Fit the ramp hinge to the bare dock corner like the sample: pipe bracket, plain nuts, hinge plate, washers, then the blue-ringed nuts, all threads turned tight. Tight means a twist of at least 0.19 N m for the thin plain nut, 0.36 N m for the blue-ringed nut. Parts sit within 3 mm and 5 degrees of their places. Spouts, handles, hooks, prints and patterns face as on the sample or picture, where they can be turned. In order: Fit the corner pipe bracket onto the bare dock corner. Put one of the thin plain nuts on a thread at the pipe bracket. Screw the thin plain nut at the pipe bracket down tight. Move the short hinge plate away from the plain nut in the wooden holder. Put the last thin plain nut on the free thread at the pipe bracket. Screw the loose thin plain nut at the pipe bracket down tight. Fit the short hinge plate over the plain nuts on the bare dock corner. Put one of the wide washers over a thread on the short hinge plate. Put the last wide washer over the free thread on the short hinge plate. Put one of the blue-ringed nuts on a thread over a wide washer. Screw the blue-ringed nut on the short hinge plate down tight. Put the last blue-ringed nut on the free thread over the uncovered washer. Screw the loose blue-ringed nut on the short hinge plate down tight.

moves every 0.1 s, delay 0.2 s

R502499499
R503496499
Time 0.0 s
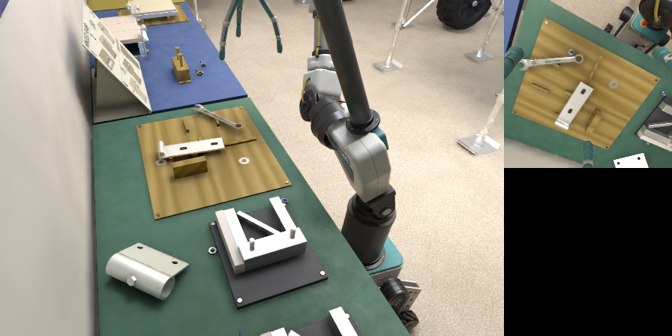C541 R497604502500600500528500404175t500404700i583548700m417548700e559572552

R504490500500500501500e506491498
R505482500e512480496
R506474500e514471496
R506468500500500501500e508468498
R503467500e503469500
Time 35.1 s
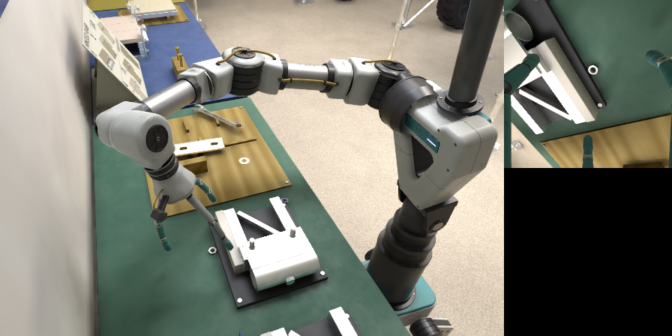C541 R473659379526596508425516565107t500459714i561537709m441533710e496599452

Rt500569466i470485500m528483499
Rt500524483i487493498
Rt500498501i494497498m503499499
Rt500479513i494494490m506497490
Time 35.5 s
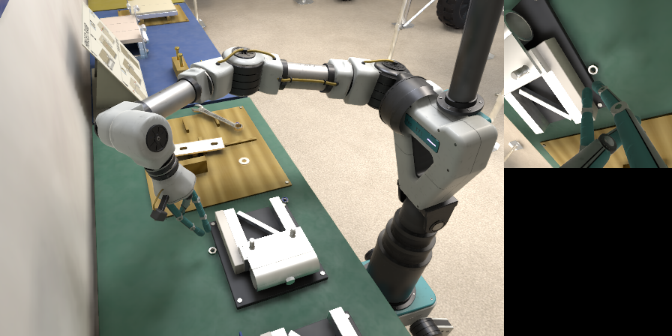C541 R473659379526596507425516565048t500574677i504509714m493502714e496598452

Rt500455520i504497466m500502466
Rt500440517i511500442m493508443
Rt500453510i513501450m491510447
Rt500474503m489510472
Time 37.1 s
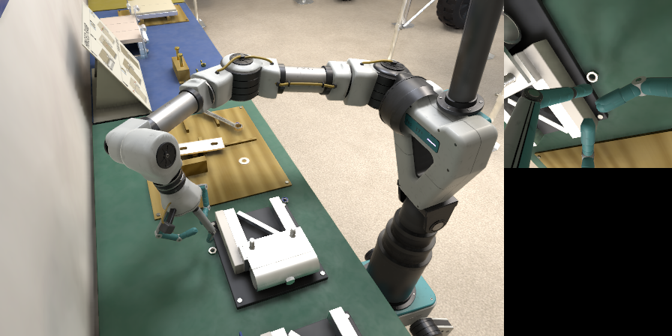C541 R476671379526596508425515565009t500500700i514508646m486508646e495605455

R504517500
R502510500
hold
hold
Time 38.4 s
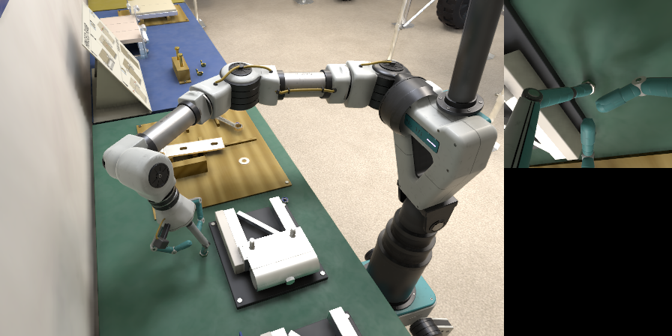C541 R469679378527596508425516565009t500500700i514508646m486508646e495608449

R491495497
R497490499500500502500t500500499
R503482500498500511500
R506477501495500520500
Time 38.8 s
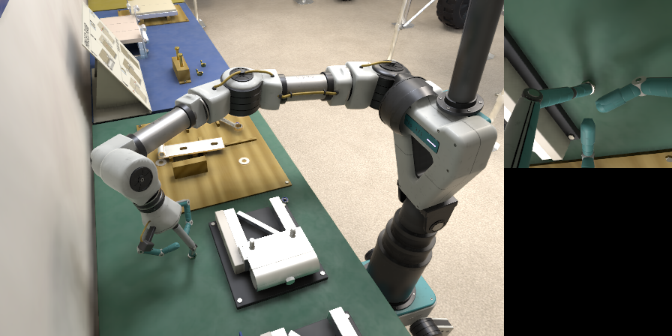C541 R464679377527596508425516565009t500500700i514508646m486508646e495608445

R508478502494499523500t500500501
R507482501494499518500
R505490499496500510500
hold
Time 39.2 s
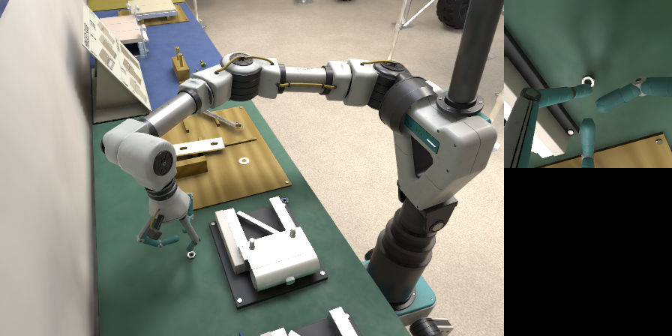C541 R464672377506600502423503564009t500500700i514508646m486508646e495600459

hold
R501499499
hold
hold
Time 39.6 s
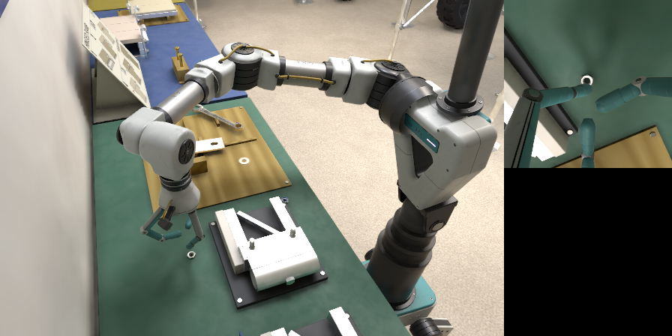C541 R464671377500600500423500564009t500500700i514508646m486508646e495599461

hold
hold
R501500500
hold
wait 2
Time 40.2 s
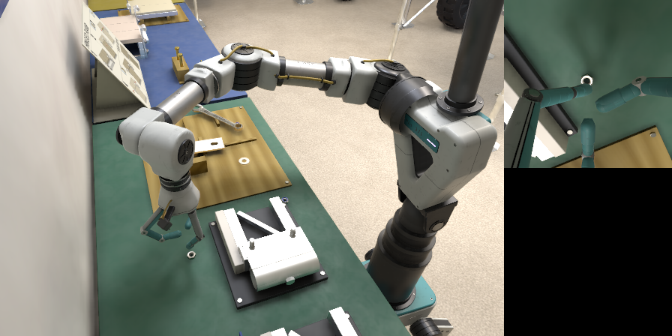C541 R464671377500600500423500564009t500500700i514508646m486508646e495600461

Rt500499500i500500501m500500501
Rt500486504i505503515m495503515
Rt500455508i524514541m475514541
Rt500430504i551530549m449530549
Rt500427495i559534532m440534532
Rt500451492m461523511
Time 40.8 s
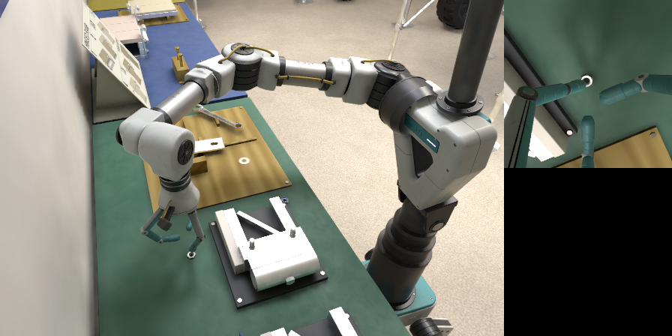C541 R464671377500600500423500564058t500467707i531518679m469518679e495600461

Rt500478494i517510500m483510500
hold
hold
R501497500t500502500i497498500m503498500
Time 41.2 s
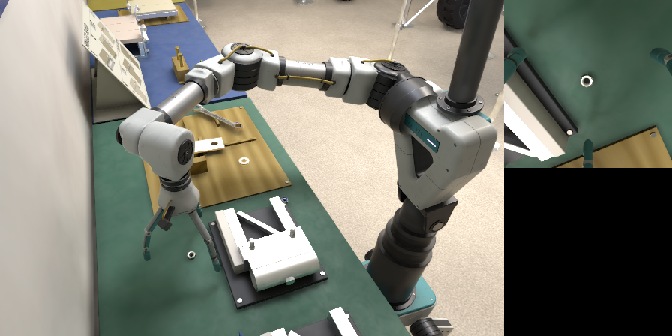C541 R464671377500600500423500564175t500404700i583548699m417548699e495600461

R501495500t500508500i492495500m508495500
R501492500t500512500i489494500m511494500
R502489499t500511500i490494500m510494500
R502486499t500511500i490494500m510494500
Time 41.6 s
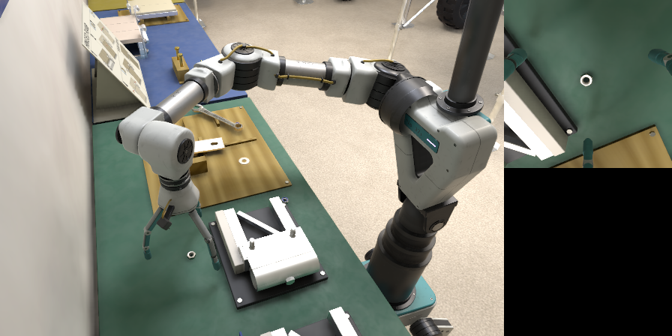C541 R463670377500600500423500564160t500413700i575543699m426543700e495599461

R502482499t500511500i490494500m510494500
R501478500t500511500i490494500m510494500
R501475499501502501500t500511500i489494500m510494500
R502473499501507501500t500511500i489494500m510494500
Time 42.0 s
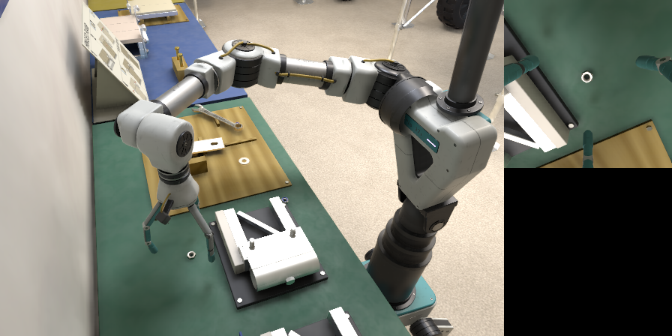C541 R464665377500600500423501564130t500428700i562536699m439535699e495597460

R503472499500512500500t500511500i489494500m511494500
R503476500500518500500t500511500i489494500m511494500
R503484500500522500500t500511500i490494500m511494500e502491498
R502495500500525500500t500511500i490494500m510494500e501495499
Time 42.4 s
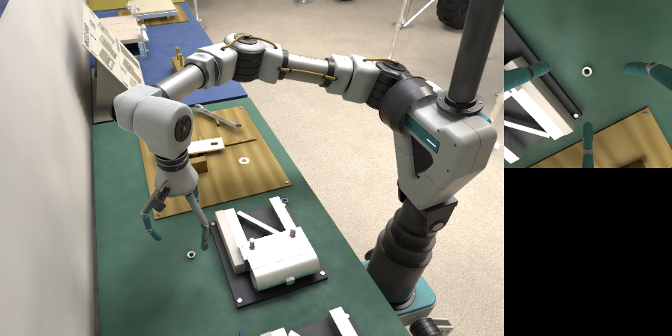C541 R464656377500600500431500573099t500442700i548528699m452528699e496592460

R502504500500526500500t500512499i490494491m510494491
R503514500500525500500t500512488i490494482m510494481
R502521500500524500500t500512478i490494472m510494471
R502526499500521500500t500512472i491494478m509495478
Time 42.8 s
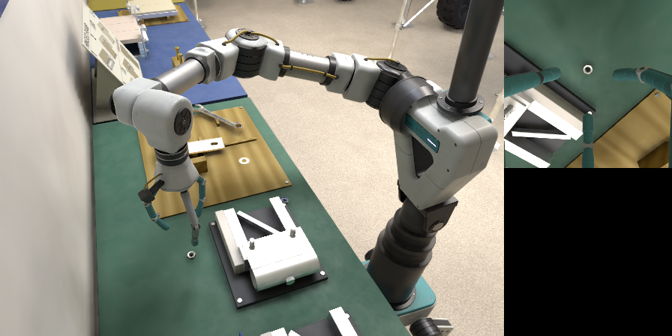C541 R464656377500600500457500590065t500459696i532519690m468519689e497591460

R502527500500517500500t500511481i491495488m509495489
R502527500500513500500t500511491i492496496m508496497
R502526500500510500500t500500497i500501498m503498498
R501523499500507501500t500504497i496497497m507496497
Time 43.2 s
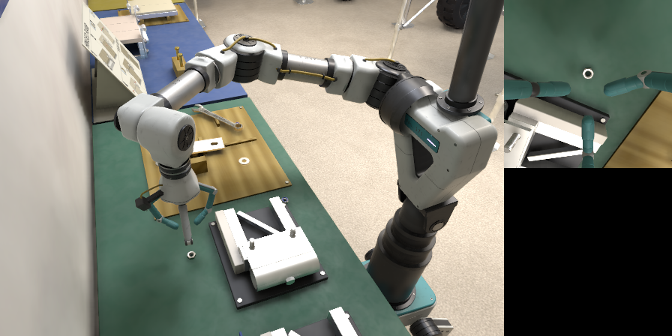C541 R465666377500600500478500597036t500475668i520512668m480512668e496595461

R501520499500504501500t500501500i499499500m500499500
R501515499500502500500t500506499i495497499m503498499
R501511500500501500500t500506498i493496498m505497498
R501508500t500501501i500500501m499501501
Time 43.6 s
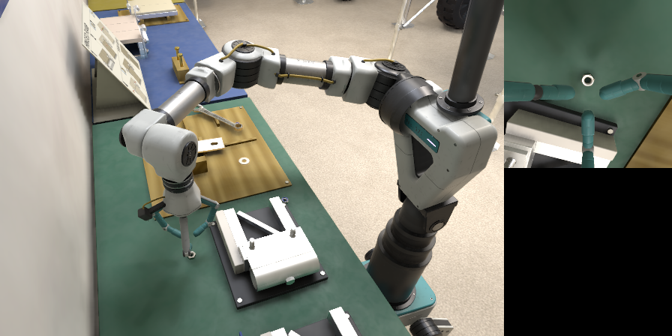C541 R465673377500600500484500599029t500478667i518510666m483509666e495599461

R502506500t500499502
hold
hold
hold
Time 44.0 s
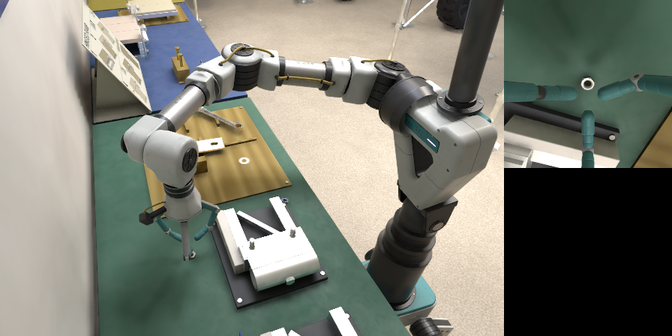C541 R465676377500600500485500599028t500480667i517510667m482510667e495600461

R500505499500497500500
R500513499500493500500
R500523499500490500500
R500528498500489500500
R501526499500492500500
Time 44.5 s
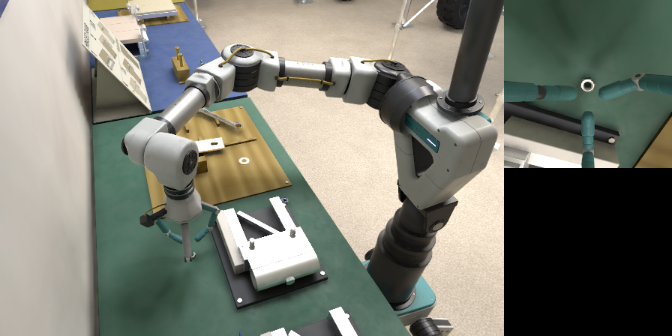C541 R464679377500600500480500598028t500480667i518510667m482510667e494602461

R501519499
R501510499
hold
hold
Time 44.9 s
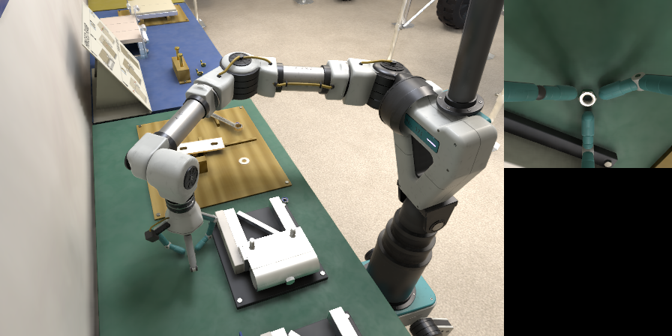C541 R464688377500600500472500596028t500480667i518510667m482510667e494607461

Rt500502500i498499500m502499500
Rt500504500i496498500m504498500
Ri496498500m504498500
Rt500504501i496498500m504498500
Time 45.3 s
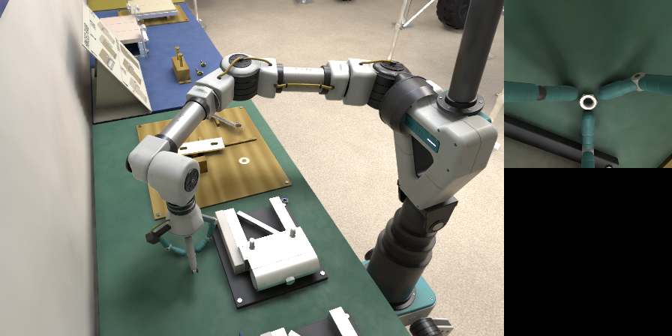C541 R464688377500600500472500596024t500482667i516509667m484509667e494607461

Rt500504501i496498500m504498500
R501499500t500504501i496498500m504498500
Rt500500499i498499499m502499499
Rt500503497i495497496m505497496
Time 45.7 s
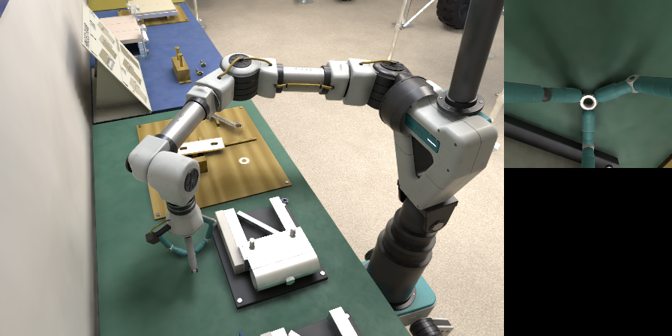C541 R464688377500600500472500596016t500486667i512508668m487508668e494607461

Rt500506495i492495494m508495494
Rt500507496i491495495m509495495
Ri492495496
Rm508495496
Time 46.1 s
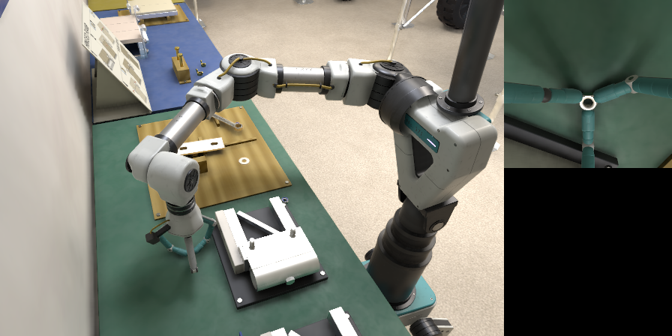C541 R464688377500600500472500596014t500487665i512507666m488507666e494607461

Rt500506498
hold
hold
R502493500
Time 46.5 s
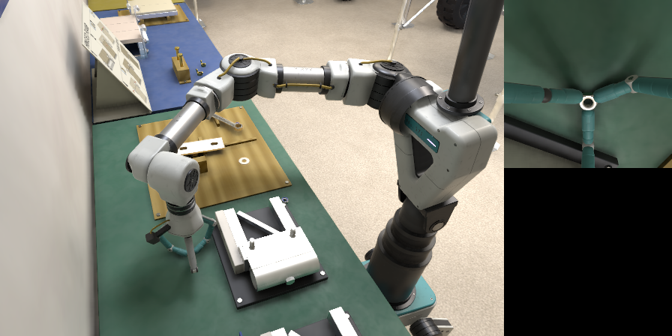C541 R464688377500600500472500596014t500487666i512507667m488507667e494607461

R503485500
R504473499
R506462499500498500500e502480500
R507449499500487500500
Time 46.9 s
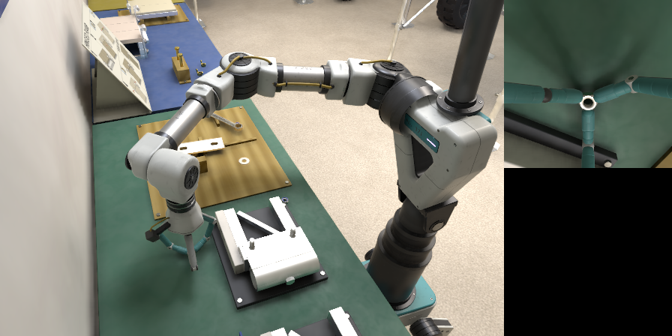C541 R465684377500600500472500596014t500487666i512507667m488507667e494605461

R510439500500474500500
R516439500500459500500
R523446500501448500500
R531459501501442500500
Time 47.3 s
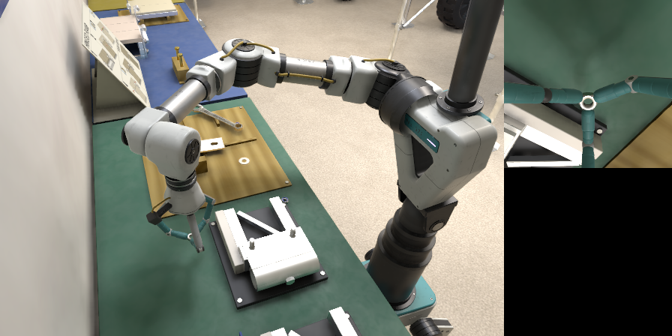C541 R468665377500600500448500585014t500487666i512507667m488507667e496595462

R537469501501439500500
R544481501500439500500
R549489501500439500500e501497509
R553495502500440499500
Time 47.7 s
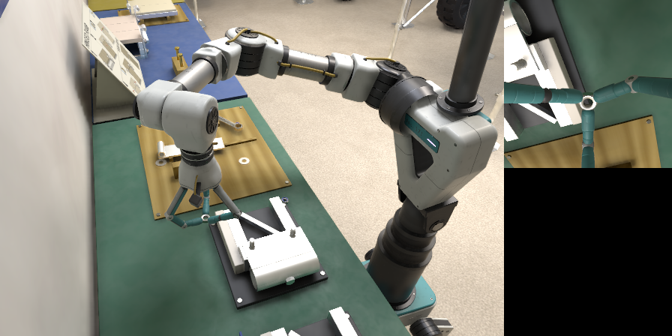C541 R479653378499600500405499530014t500487666i512507667m488507667e497591464

R555497502501440499500
R559499502501441499500
R561501501501443499500
R563504502500445499500
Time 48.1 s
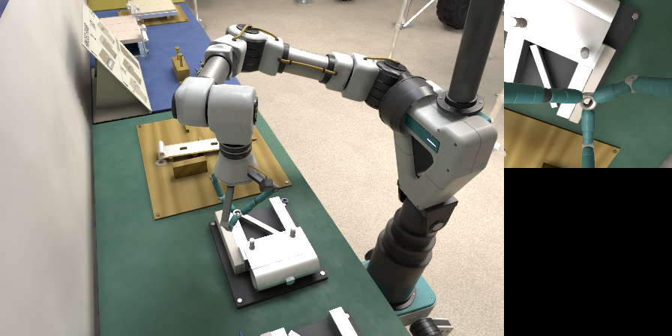C541 R498652379499600500409499459014t500487666i512507667m488507667e497591467

R561509502500447499500e498508495
R551516502501453499500
R538521501501462500500
R524521500500477499500
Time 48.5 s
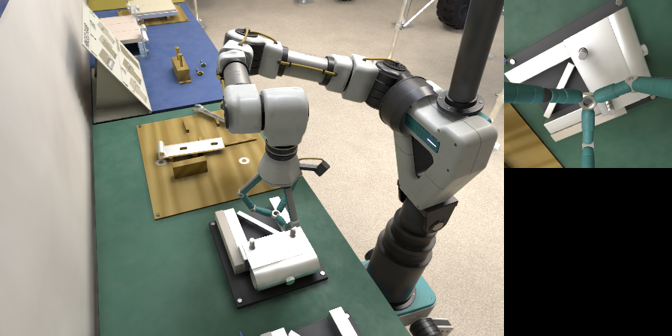C541 R518655380500600500452500412014t500487666i512507667m488507667e496593465

R514518500500489499500
R507511500
hold
hold
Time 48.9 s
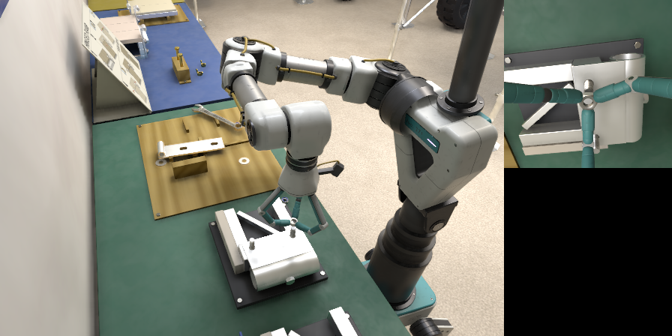C541 R525662380500600500471500404014t500487666i512507667m488507667e495597463

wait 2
R501501499
R501503499
R501505499
R501505499
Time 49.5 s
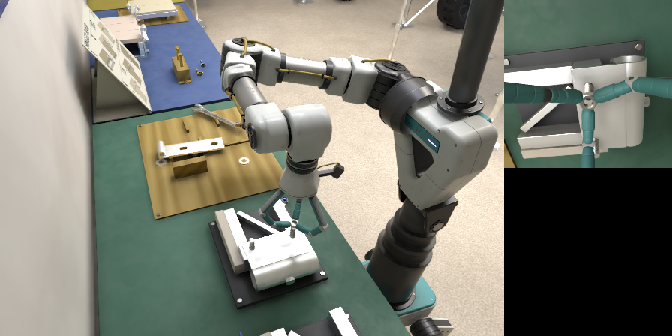C541 R525663380500600500471500404014t500487666i512507667m488507667e495598463

R501505499
R501505499
R501505500
R501505500
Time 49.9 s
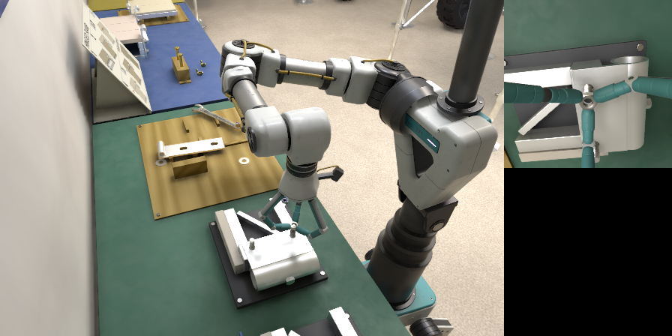C541 R525665380500600500471500404014t500487666i512507667m488507667e495599463

R501505500
R501505500
R501499500
hold
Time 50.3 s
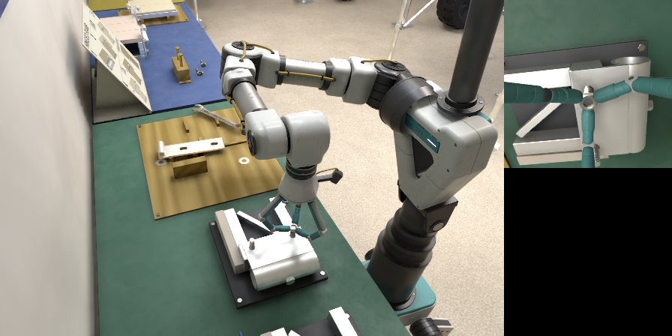C541 R525666380500600500471500404014t500487666i512507666m488507666e495600463

hold
hold
hold
hold
